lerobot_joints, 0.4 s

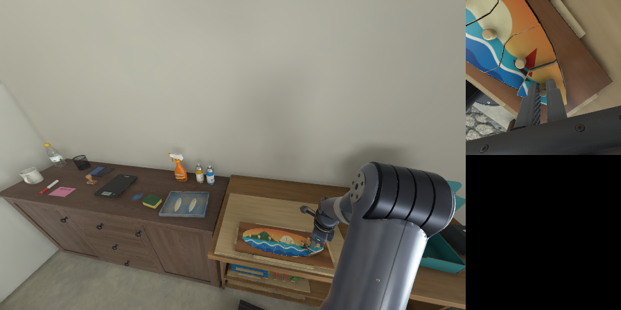R joints 15 38 98 0 44 -79, 458 -103 58, -1 1 -100, 90 -43 -1, 11. Torso joints 534. Base. Camera 30 170 732, 84 16 -52, 19 -98 0
{"j1.pos": 14.7, "j2.pos": 37.9, "j3.pos": 98.1, "j4.pos": 0.5, "j5.pos": 44.4, "j6.pos": -79.3, "grip.pos": 10, "t1.pos": 533.5, "forward.pos": 0.0, "left.pos": 0.0, "turn_left.pos": 0.0}

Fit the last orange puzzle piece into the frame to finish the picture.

{"j1.pos": 14.8, "j2.pos": 38.3, "j3.pos": 97.9, "j4.pos": 0.5, "j5.pos": 44.2, "j6.pos": -79.8, "grip.pos": 0, "t1.pos": 533.6, "forward.pos": -0.1, "left.pos": 0.0, "turn_left.pos": 0.0}
